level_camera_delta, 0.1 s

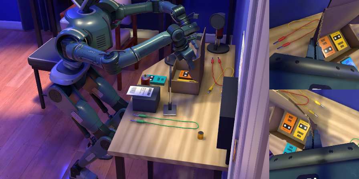R 233 879 1566, 40 90 17, 39 0 -92, 2. L 294 903 1823, 44 72 -53, -77 0 -63, 2. Base. Camera 1848, -2 54 84, 100 4 0

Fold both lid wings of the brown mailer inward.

R499500509501520500498 L493504493501481502498 B500500500
